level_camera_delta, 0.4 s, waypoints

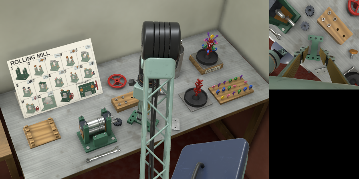R 111 1546 1233, -1 100 0, 45 0 89, 54. Base. Camera 1611, 3 74 67, 100 -4 0

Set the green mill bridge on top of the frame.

R500540501500500499500 B500500500
